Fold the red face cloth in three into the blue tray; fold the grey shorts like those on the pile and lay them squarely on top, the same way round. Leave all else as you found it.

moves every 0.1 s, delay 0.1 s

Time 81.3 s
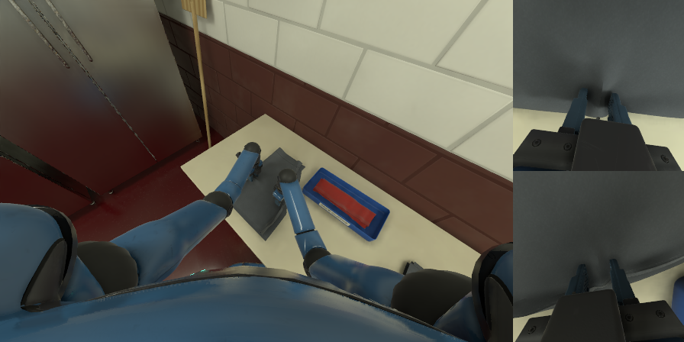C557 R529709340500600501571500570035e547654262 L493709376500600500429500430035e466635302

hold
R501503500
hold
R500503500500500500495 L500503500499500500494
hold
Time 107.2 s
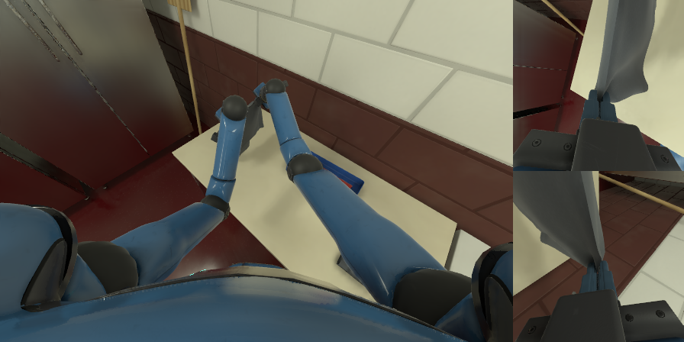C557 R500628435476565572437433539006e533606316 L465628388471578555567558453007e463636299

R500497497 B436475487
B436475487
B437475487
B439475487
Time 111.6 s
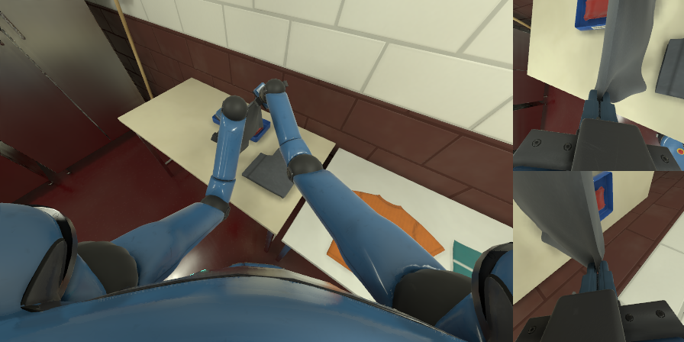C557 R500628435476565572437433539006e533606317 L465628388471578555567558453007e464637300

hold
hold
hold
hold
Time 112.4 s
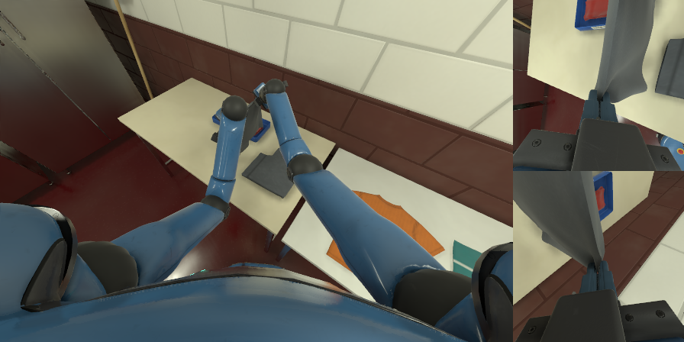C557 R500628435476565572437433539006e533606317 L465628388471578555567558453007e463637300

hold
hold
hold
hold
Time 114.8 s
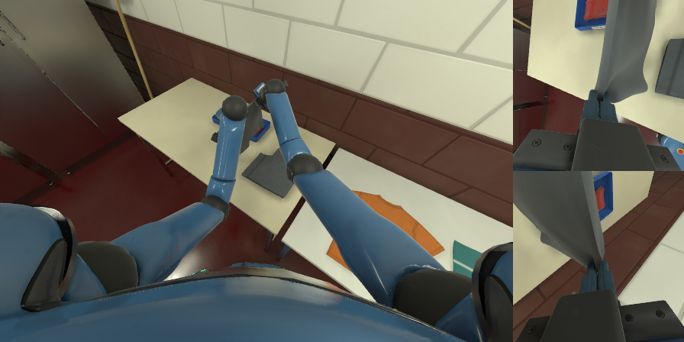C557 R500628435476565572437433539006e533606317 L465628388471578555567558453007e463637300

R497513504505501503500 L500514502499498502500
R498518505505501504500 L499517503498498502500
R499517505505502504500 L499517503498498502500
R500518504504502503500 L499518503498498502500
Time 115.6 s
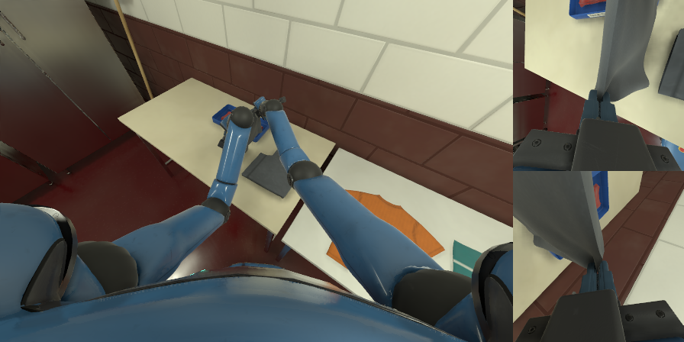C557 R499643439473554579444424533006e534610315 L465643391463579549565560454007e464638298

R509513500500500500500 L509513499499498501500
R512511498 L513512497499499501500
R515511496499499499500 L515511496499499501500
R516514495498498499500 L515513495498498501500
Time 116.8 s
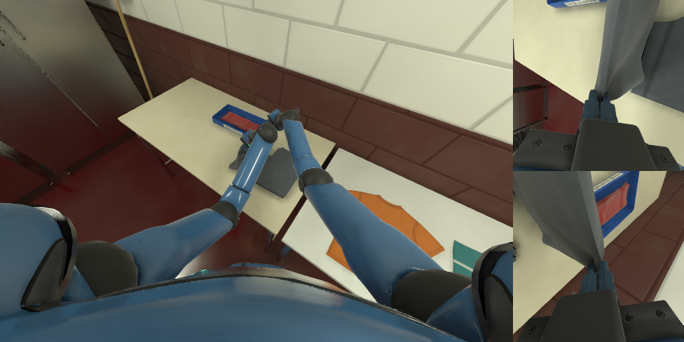C557 R517658433471564571438431537006e543617312 L483658385457579543565560454007e471638294

R513504491496498499500 L513503490500500500500
R513504490496498498500 L513504489
R514505489496498499500 L514505489
R516508488496497499500 L516508488499500500500
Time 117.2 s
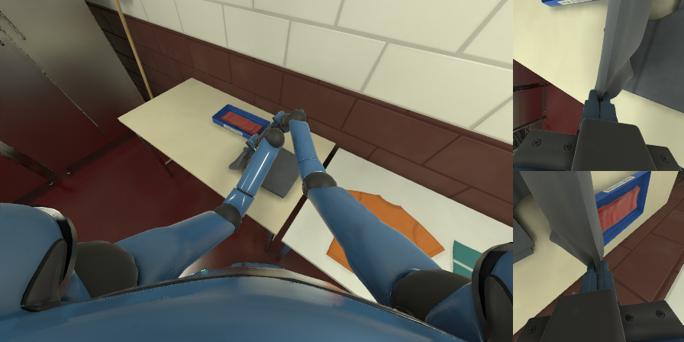C557 R523660429470569566436434539006e546620311 L489660381457579543566560454007e474639292

R517510487496497499500 L518511487
R519513486496498499500 L518514486499499500500
R519515486496498499500 L518515485498499500500
R518516487496498499500 L518515486
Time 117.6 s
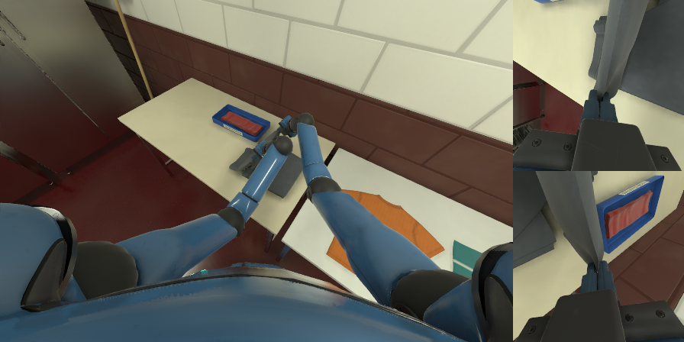C557 R531665423469573561433438541006e550623308 L496665375456580541566560454007e476640289

R516515488496498499500 L516514488
R509509492497498499500 L509509492
hold
hold
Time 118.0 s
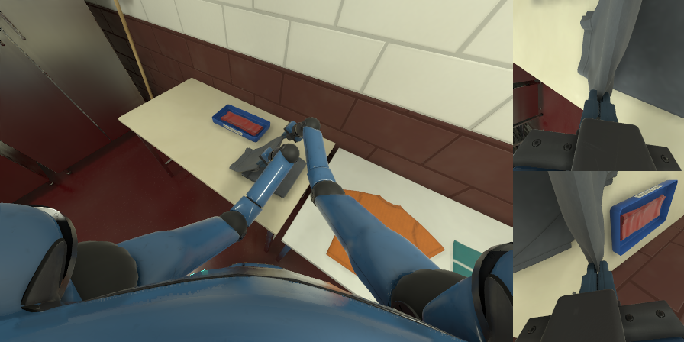C557 R536671419468576556431440542006e553625306 L502671371456580540566559453007e478640287

R500499500
R500499500 L500499500
hold
R500498499
hold
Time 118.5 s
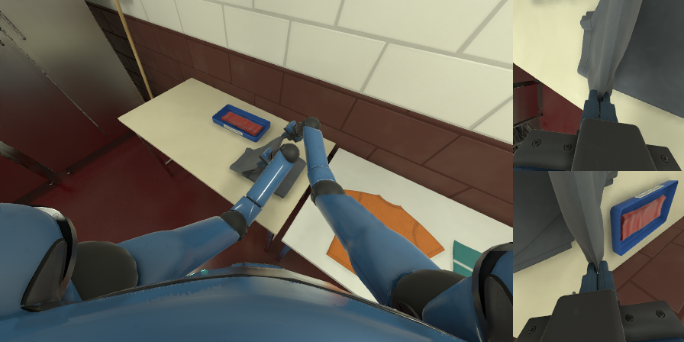C557 R536671419468576556431441542006e554625307 L502670371456581540566559453007e479640287

hold
hold
hold
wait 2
R506507494497499500500 L507507494
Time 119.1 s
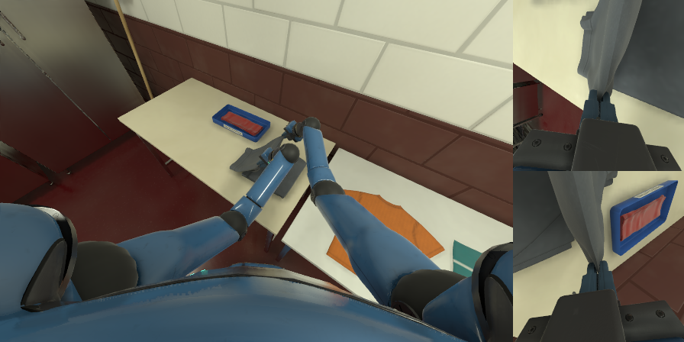C557 R536670419468576556431441542006e554625306 L502670371456581540566559453007e478640287

R513515490495498500500 L514515489
R517518488494498500500 L516518488
R517517488494499499500 L516517488
R516517488495499499500 L516518487
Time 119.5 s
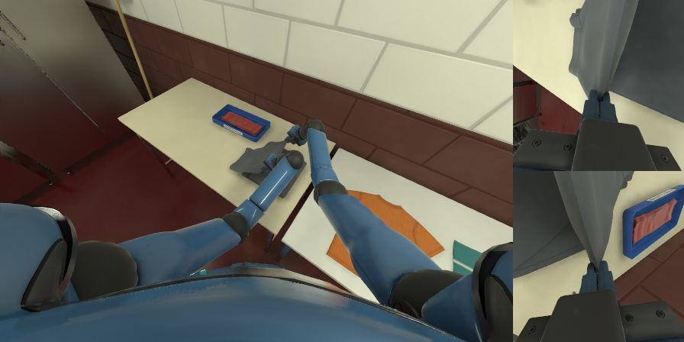C557 R542678415467581548430445545006e557625306 L508678367456580540566559453007e480640284

R516518488495499500500 L516518487
R516518488495499500500 L516518487499499499500
R516518488495498500500 L516517488
R516517488495498500500 L516516488499500499500
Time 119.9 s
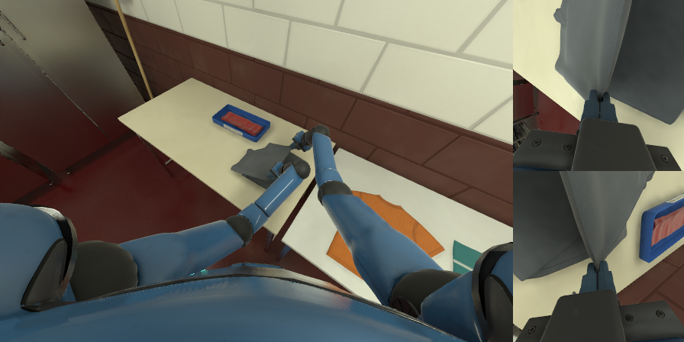C557 R548685410466584543429448547006e560625306 L515685362456581539567558454007e483640283

R515515489496499499500 L516515488
R515513489496499499500 L515514489499500499500
R514512489496498499500 L514512489
R513511490496498500500 L513511490
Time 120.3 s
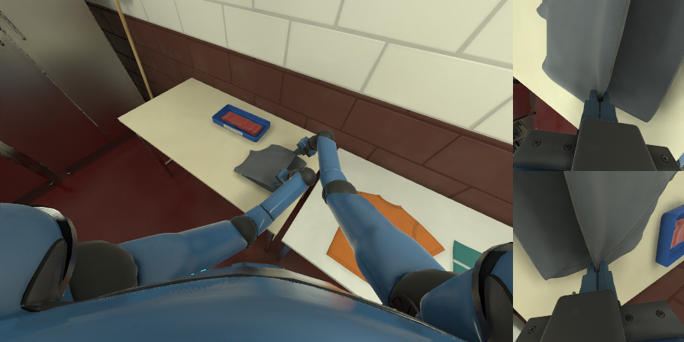C557 R556692405466587536427452549006e563624307 L522693357457582538567557453007e487638282

R513511490496499500500 L513511490499500499500
R512509491497499499500 L512509491
R511507492497498499500 L511507491
R510506492497499500500 L510506492499500499500
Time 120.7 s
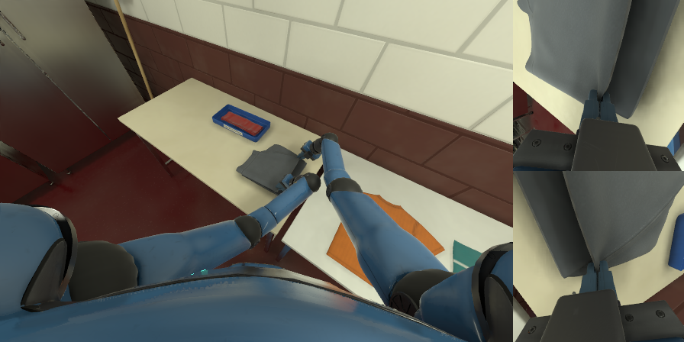C557 R560696401466589531426454549006e566623307 L526696353457582538567557453007e489637281

R509504493498499500500 L509505493
R506503495 L506502495
R503501498499500500500
R501500499
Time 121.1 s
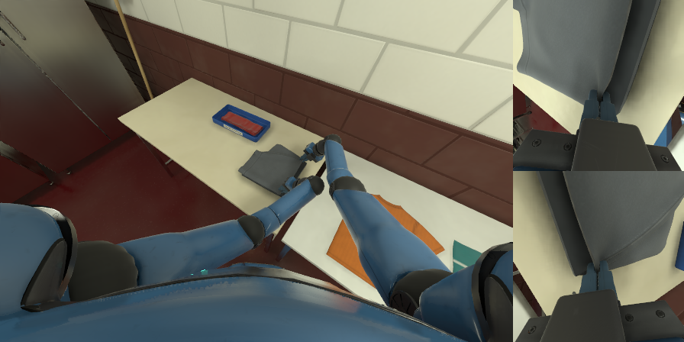C557 R563698399465589528426455550006e568621308 L530698351458583537568556453007e492636281

hold
hold
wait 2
R504501496499500500500 L503502496499500499500
R507502493497500500500 L506503493
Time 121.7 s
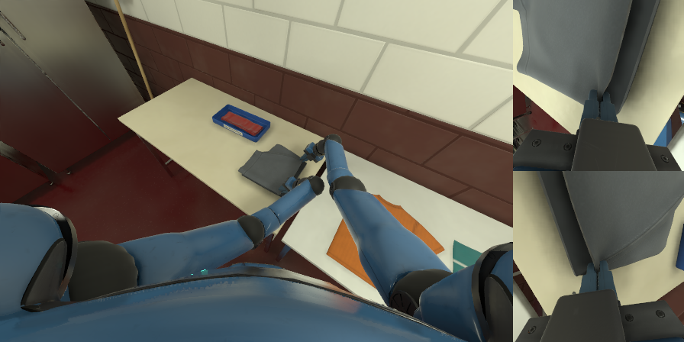C557 R564698399465589528426455550006e568622308 L530698351458583537568555452007e492636281

R509503493 L508503492
R508502494 L508503493
R506503495 L506503495
R504502498 L504503497499500499500
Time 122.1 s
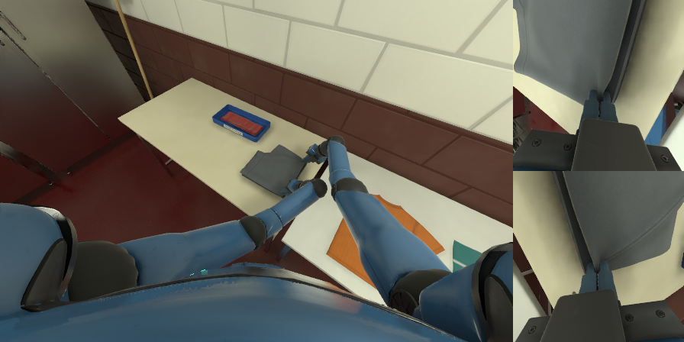C557 R567699396464590526426456551006e570623307 L533699348458583537568556452007e494635281

hold
R501501500
hold
hold
R501502500500500500511 L501502499499500499511
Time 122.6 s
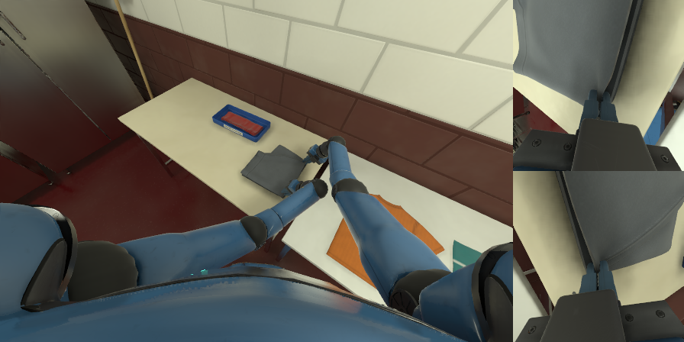C557 R568699396464590526426456551006e570623307 L533699348459583537568555452007e494635281

hold
R501501500
hold
hold
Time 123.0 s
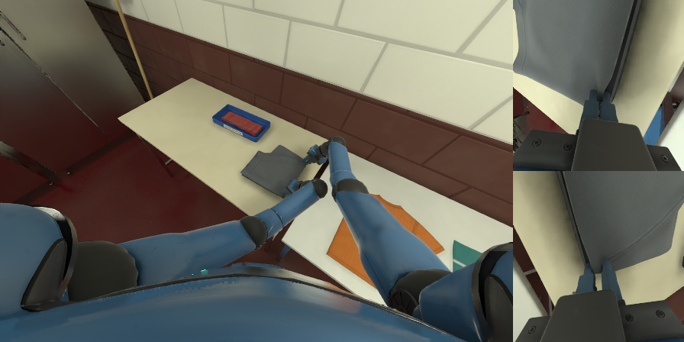C557 R568699396464590526427456551017e570623307 L533699348459583537568555452009e494635281

L500499500500500500500
L500499500
hold
hold
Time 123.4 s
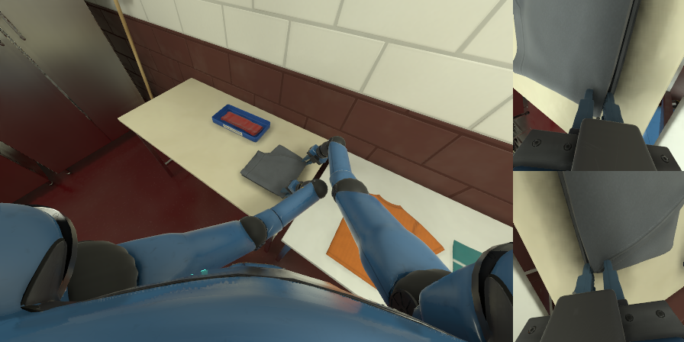C557 R567699396464590526426456551017e570622307 L533700348459584537568555452018e493635281

hold
hold
hold
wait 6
R500499499500500500514 L499500500499500499514
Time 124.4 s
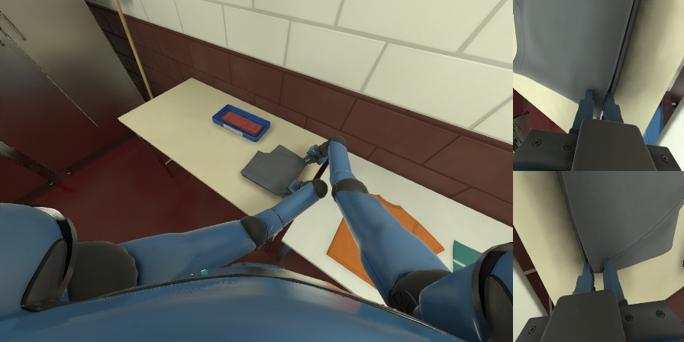C557 R567699396464590526426456551017e570622307 L533700348459584537568555452018e494635281

L499499500498500498500
R500499499500500499516 L500499500498500497516
R501499499499500499500 L501499499498500496500
R503500498498500499500 L503500498497500495500
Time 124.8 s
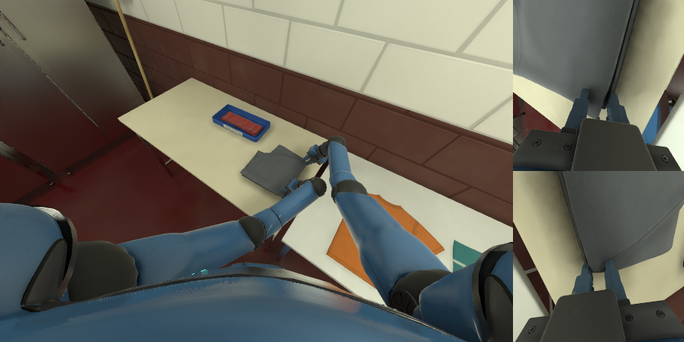C557 R568699396465590526426457551028e570623306 L533699348462586534570551450034e492635281

R506500496498500498500 L506500496496500495500
R508499494499500497500 L508499494496500495500
R509497493498501497500 L509497493496500495500
R509495492497501497500 L509494493496500494500
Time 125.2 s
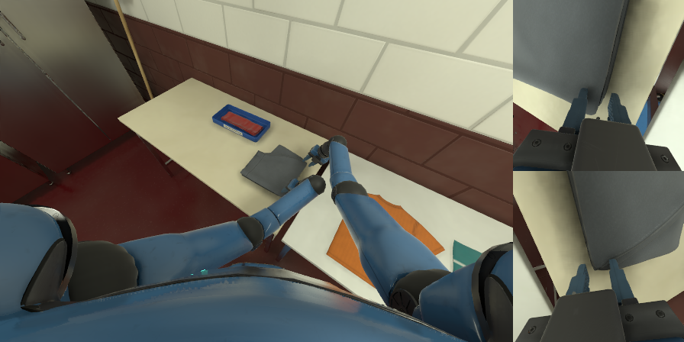C557 R571699393469592523425461553033e570625305 L536699345469591529574542447034e491636280

R508490494498500496500 L508490494496500494500
R504485495498500497510 L504485494496500495510
R500478495 L500479495497500496500
R495472495500500500526 L495473495497500496526
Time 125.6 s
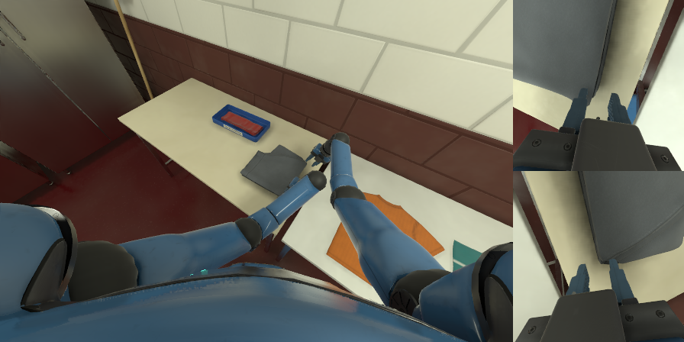C557 R573692391472594521424465554033e569628302 L538692343477594524577533445038e489638280

R490470494500499500500 L491470495497500496500
R491476496 L491476496
R495489498 L495489498499499499500
hold
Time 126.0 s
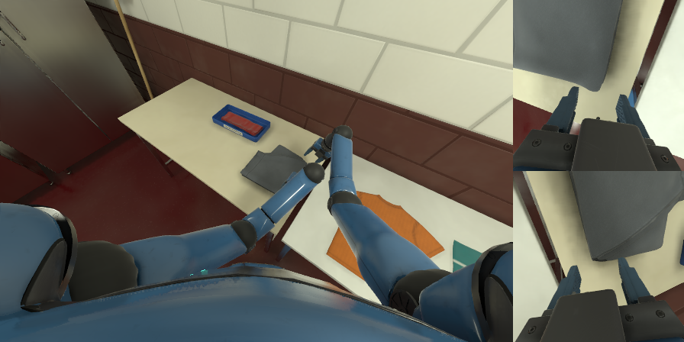C557 R570683390472594521423466554059e568631300 L536683342481596521579528445060e486640279

hold
hold
hold
L499499499
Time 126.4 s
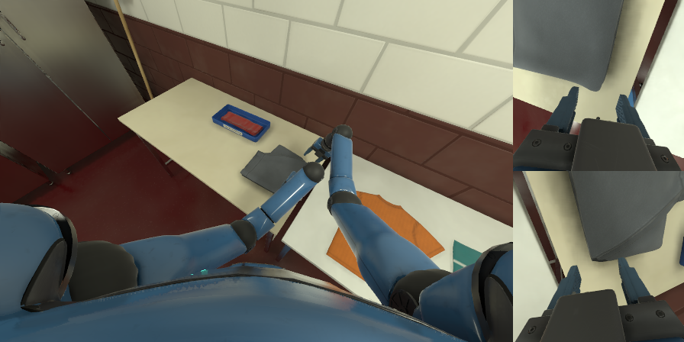C557 R570683389472594520423465554059e567631300 L536683341481596521579528445060e486640279

hold
hold
hold
hold
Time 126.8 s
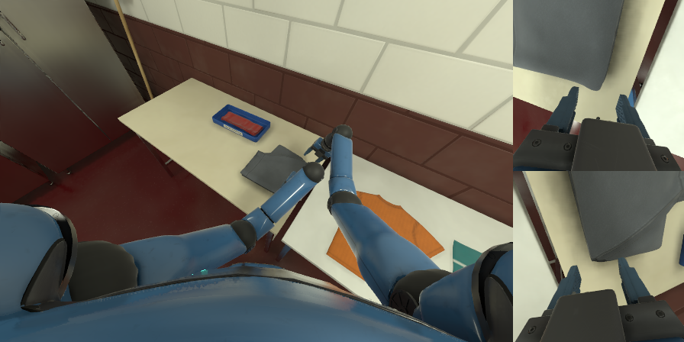C557 R570683390472594521423465554059e568631300 L536683341481596521579528445060e486640279

R502498496500503500503 L497499506501501499497
R503496491500506499504 L493498512501501497500
R504495488500508499500 L490498515502501496500
R504494488500509499507 L488498517502501496500
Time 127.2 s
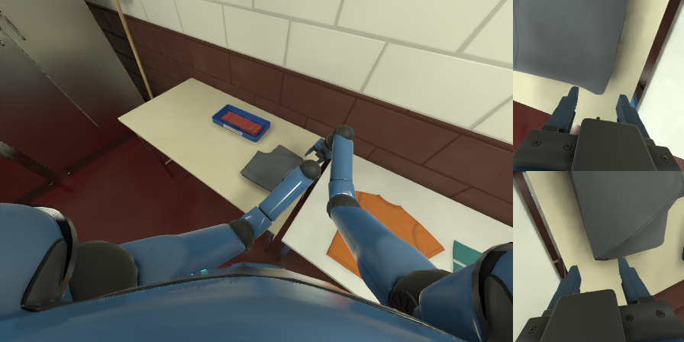C557 R571681386475594523427466560063e567634296 L533682346485596523579526444057e483641280

R505494486500509499500 L487498519502501495495
R506494485501510499503 L488497521503501494491
R506493484501512499500 L486497523504501494500
R507492483500512499504 L485497524504501494495
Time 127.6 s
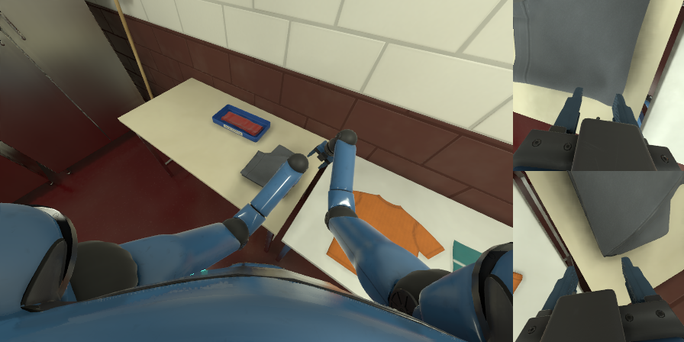C557 R573678380480594527437466570069e566640288 L527681355493596527580521444048e478642282

R507492482500512499500 L484498525503501494500
R507492481500513499503 L483497527503501493496
R508492480500514499500 L483496528504501493500
R508492480501514499504 L483496527504501493495
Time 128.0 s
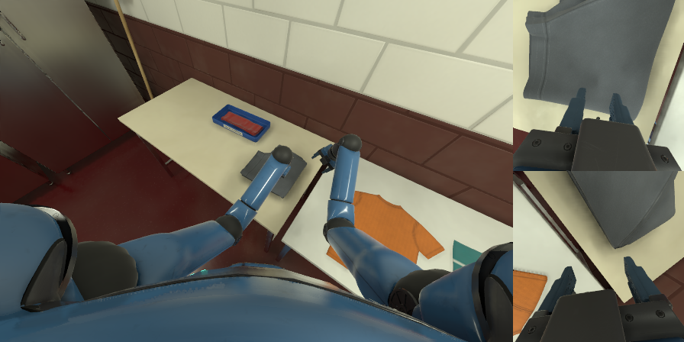C557 R577675372488594531452467581076e564645281 L520680367503595531581516444039e473643285

R508491480501514499500 L482497527504501493500
R508491480500514499503 L482497528504501493496
R508492480500513498500 L483496527504501493500
R507492480500513498503 L483496527504501493496
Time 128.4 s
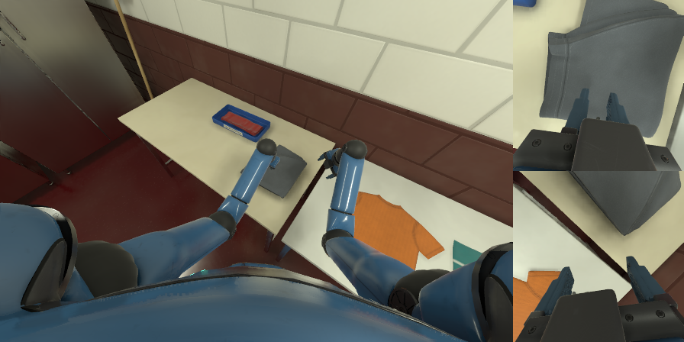C557 R580671364495594534467467588083e563648275 L513679378512593536582511443030e469643288

R507492481500513499500 L484496526504501493500
R508492482500512499503 L484496525503501493497
R507493483500511499500 L485497523503501494500
R507493484500511499500 L486497521503501494497
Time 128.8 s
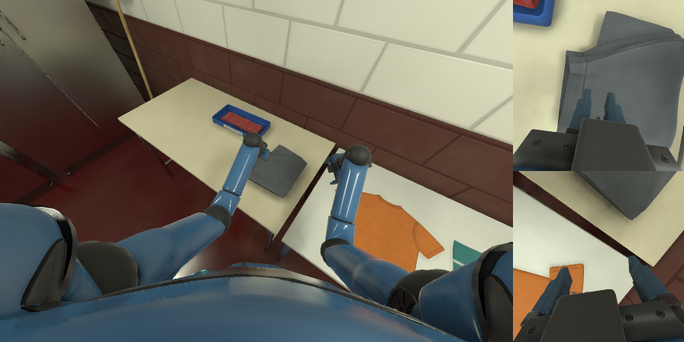C557 R584668355505594535486466593089e561651268 L505678390523588540582505442023e463641293

R506494485500510499500 L488497519503501495500
R505495487500509499504 L489497518503501495500
R504495488500508499500 L490497515502501496500
R504496490500506499500 L492497512502501497500
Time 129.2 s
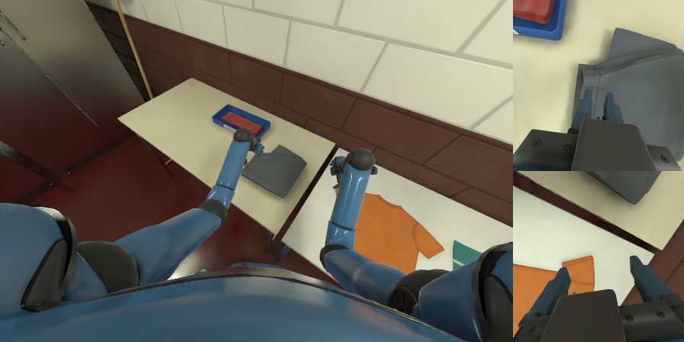C557 R586665350510594534498466594093e561652265 L501677397530585543581501441020e461640296

R502498494500504500500 L495498507
R501499498 L498500502500500499497
hold
hold
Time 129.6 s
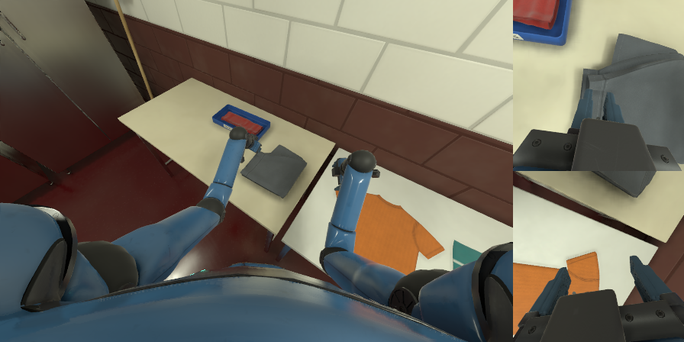C557 R587665347512594533502466594093e560653264 L499676400532584544580500441020e459639298

hold
hold
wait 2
R500502500 L500502500
R500508500e500509499 L500508500e500509500
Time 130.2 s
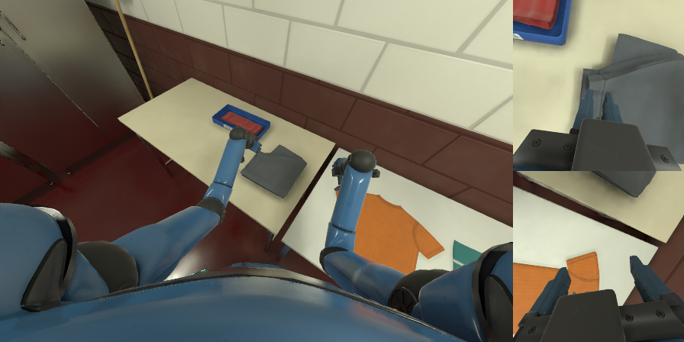C557 R587665348512594533502466594093e560653263 L499677400532584544580500441017e459639298

R500517500e500518499 L500517500e500518500
R500522500e499522499 L500523500e500522499
R500523500e499521498 L500523501e500521499
R500522500e499521498 L500521500e500521499
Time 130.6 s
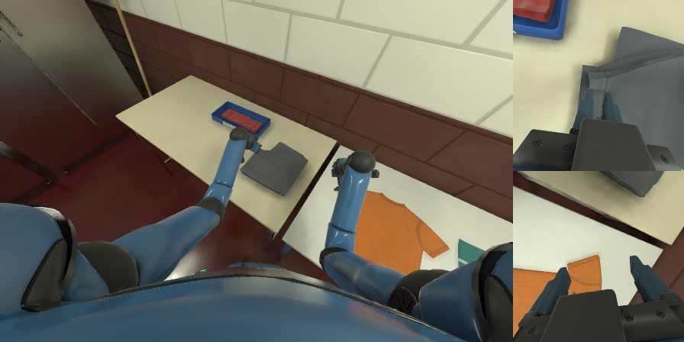C557 R587666347512594533502466594093e560653263 L499678400532584544580500441017e459639298

R500516500e500520501 L500515500e500520500
R500506499e501512502 L500507499e500513500
hold
R500499500 L500499500
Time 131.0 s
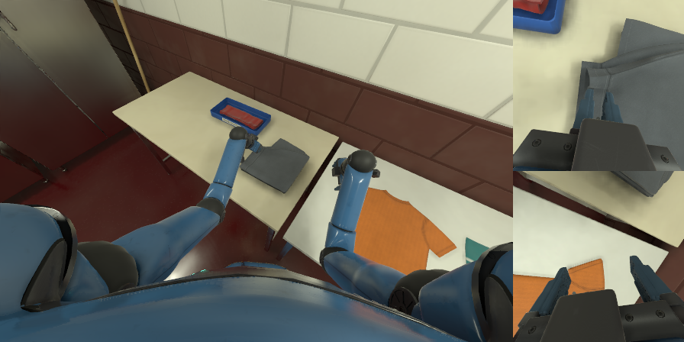C557 R587664347512593533502466594093e560653264 L499676400532584544581500441017e459639298

hold
hold
L500509502
L501517504500499500500
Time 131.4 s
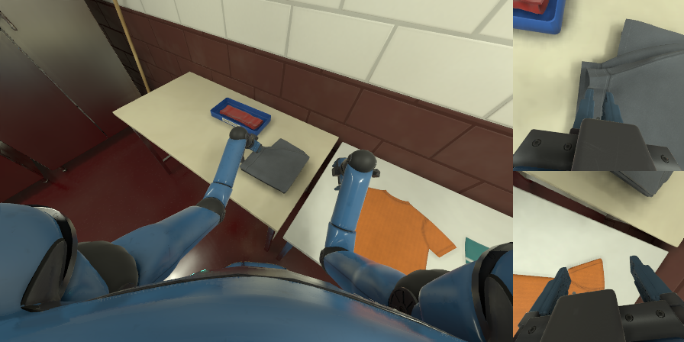C557 R587664348512594533502466594093e560653264 L499678400532584544580500441017e459639298

L502516506
L504511507
L506506507
L507502508
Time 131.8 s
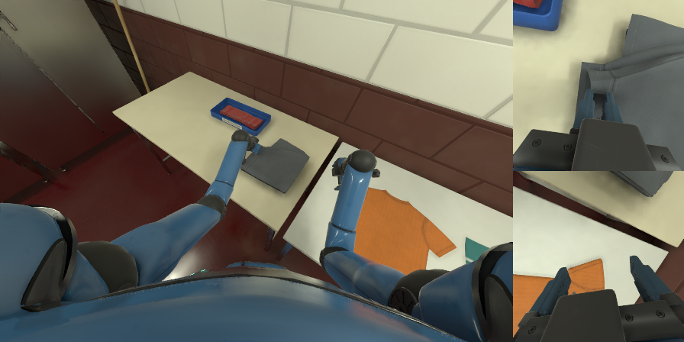C557 R587664348512594533502466594093e560653264 L501683403532584544581500441017e460638300

L507501510
L507500511
L508500511
L508500511
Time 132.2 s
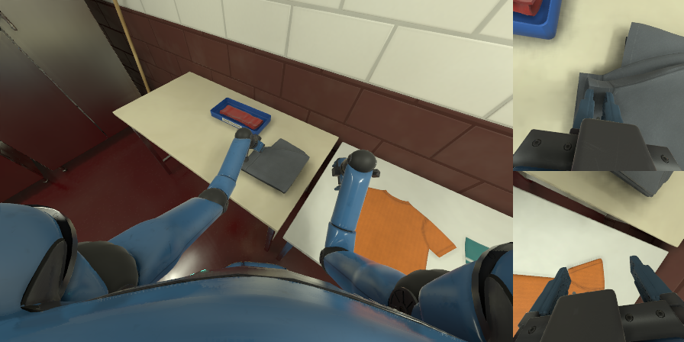C557 R587664348512594533502466594093e560653264 L504684408532584544581500441017e463632306

L508500511
L508500510
L508500510
L508500511
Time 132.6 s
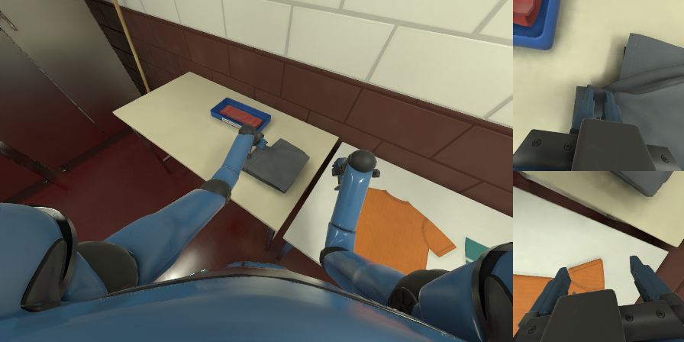C557 R587664348512594533502466594093e560653264 L508684413532584544581500441017e465626311

L507500510
L506500509
L505500507
L505499506
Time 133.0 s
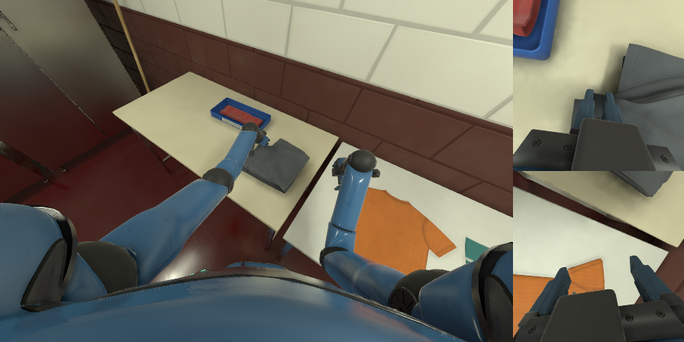C557 R587664348512594533502466594093e560653264 L510684417532584544581500441017e467620315

L504497504
L503493503
L501488501
L498481499
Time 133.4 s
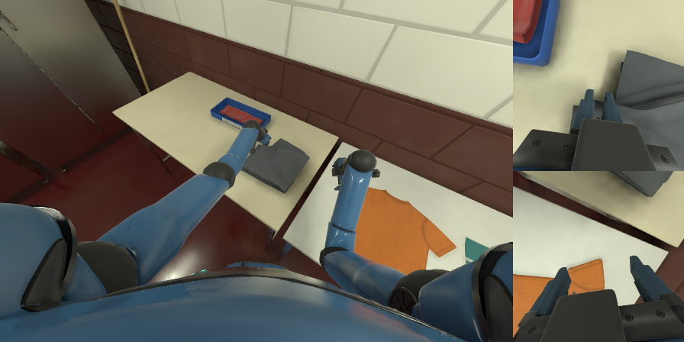C557 R587665347512594533502466594093e560653264 L512681418532584544581500441017e469616318

L493476493
L490474489
L493483491
hold
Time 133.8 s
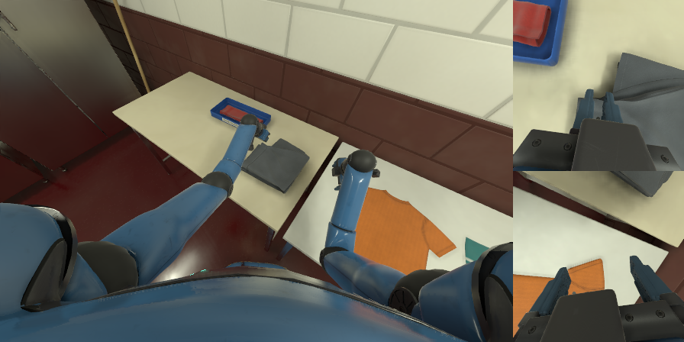C557 R587664348512594533502466594093e560653264 L509672415532584544581500441017e467623313

hold
hold
hold
hold
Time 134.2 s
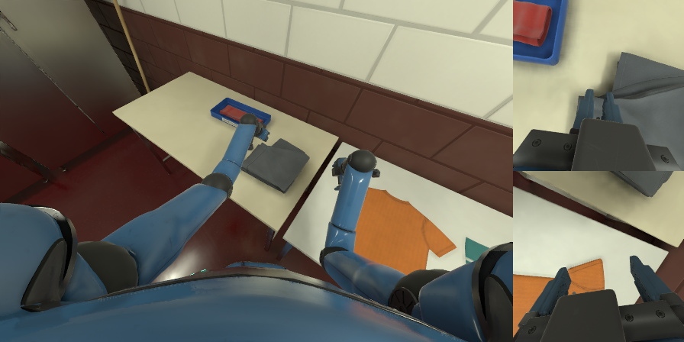C557 R587665347512594533502466594093e560653264 L509672415532584544581500441017e466624313

L499499500
hold
hold
L500499500
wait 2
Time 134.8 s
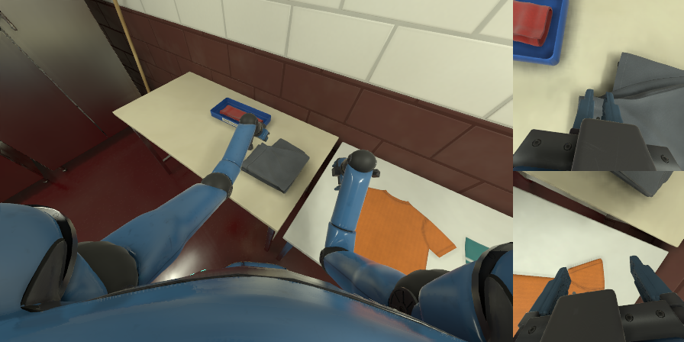C557 R587665347512594533502466594093e560653264 L509671415532584544581500441017e466624313

L492499495500499500506
L483497490499498500514
L477496486497498500500
L474495484497498500523
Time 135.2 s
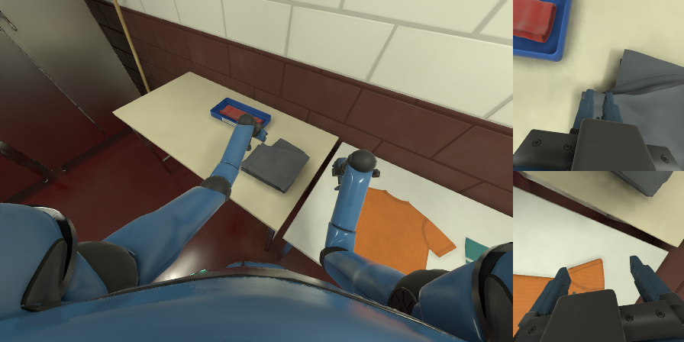C557 R587665347512594533502466594093e560653264 L504670412531584544582499443017e463628309

L470496483497497500500
L468495481496496501522
L465494480496496501500
L463494479496496500511
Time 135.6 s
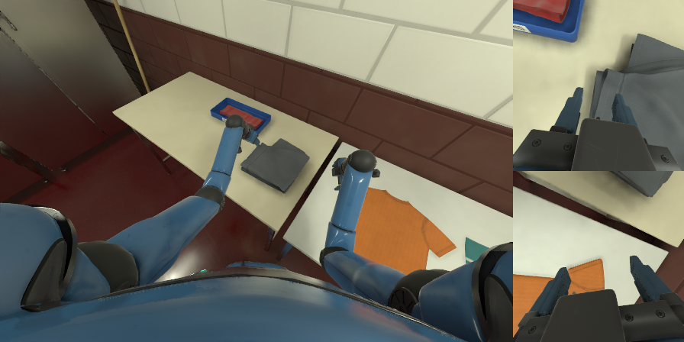C557 R587664348512594533502466594093e560653264 L492669406529586541584497447050e458634305

L462494478495496500500
L461494478495496500510
L462494478496496501500
L463494478496496501510
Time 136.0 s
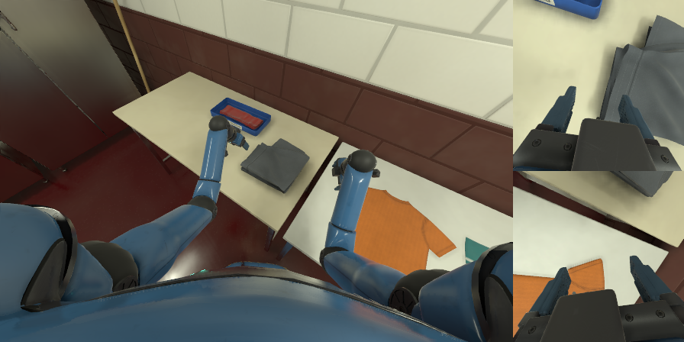C557 R587664348512594533502466594093e560653264 L476666396527589538588494452072e451640299

L465494479495496500500
L466494480495496500507
R500500500 L469495482496496501500
L472496485497497501505
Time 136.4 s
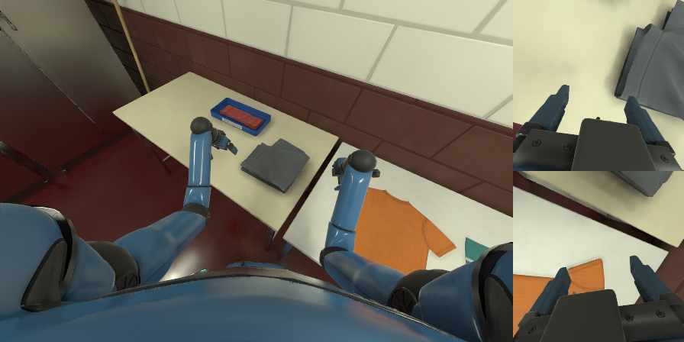C557 R587664348512594533502466594093e560653264 L459663386524591533591492459089e444643294

L476496487497497500500
L481497488
L489498493499499500500
hold
